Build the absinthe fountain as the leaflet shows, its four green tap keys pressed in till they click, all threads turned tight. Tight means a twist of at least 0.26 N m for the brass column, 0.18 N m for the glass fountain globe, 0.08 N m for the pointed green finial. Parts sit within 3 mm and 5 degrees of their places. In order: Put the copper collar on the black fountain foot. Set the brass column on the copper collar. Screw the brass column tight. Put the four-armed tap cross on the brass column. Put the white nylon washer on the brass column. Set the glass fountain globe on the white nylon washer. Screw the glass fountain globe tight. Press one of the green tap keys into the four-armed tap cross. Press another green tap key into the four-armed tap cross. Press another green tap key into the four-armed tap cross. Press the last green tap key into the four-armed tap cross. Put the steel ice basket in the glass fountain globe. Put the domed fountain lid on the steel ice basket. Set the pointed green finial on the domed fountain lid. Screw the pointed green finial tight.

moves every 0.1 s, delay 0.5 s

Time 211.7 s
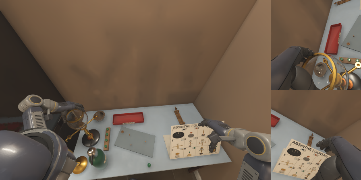C543 R582620297500600500512500599096t515488623i521606624m504606625r487607622l472604602e575632229 L397643342499600499423499436096t515513623i521392623m504393625r487397622l472399604e410622266 E518543

L501501499500549500500e485451531
L501501500500549500500e493453532
L501501499500541499500e499462527
L501501499500522499500
hold
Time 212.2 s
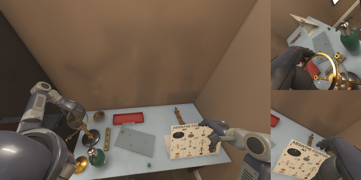C543 R582620297500600500512500599096t515488623i521606624m504606625r487607622l472604602e575632229 L396644342500600500403500524096t515513622i522392623m504393625r488397622l472399604e394602279 E518543

hold
hold
Lt499478504i499511503m501507501r500503501
Lt500497501i500502501m500501500r500501500
Lt500501499i500499499m500499499r500499500l500499499
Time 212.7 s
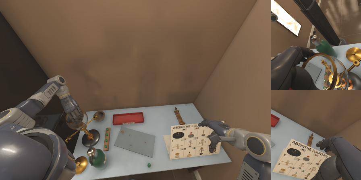C543 R581620297500600500512500599096t515488623i521606624m504606625r487607622l472604602e575632228 L395644342500600500438500579096t515513622i522392623m504393625r488397622l472399604e389581292 E518543

Lt500502500i500498499m500497499r500497500l500497498
Lt500502499i500497498m500496498r500496500l500495497
L501500498500501500500t500504498i500494496m500494496r500492497l500493496
L501499498t500508495i500492495m500494496r500491495l500491494
Lt500508494i500496497m500496497r500492495l500494496
Lt500504497i499501500
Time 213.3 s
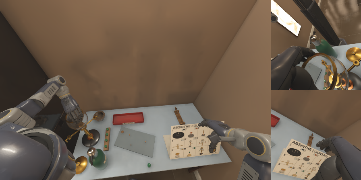C543 R581620297500600500512500599096t515488623i521606624m504606625r487607622l472604602e575632228 L396644342500600500438500579096t515516622i522390622m504392625r488396622l472398603e389581292 E518543

Lt502499500
Lt501496502
Lt502497501
Lt500499500
Lt499499500
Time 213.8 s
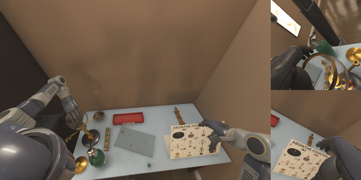C543 R581620297500600500512500599096t515488623i521606624m504606625r487607622l472604602e575632228 L396644342500600500439500579096t515525616i522383617m504384620r487385617l471387596e390581292 E518543

Lt498500500
Lt499500500
L501500498500492500500
L501500498500473500500
L501499497500457500500e489511472
L501499497500452500500
L502499498500451500500e490515458
L503499498500451500500
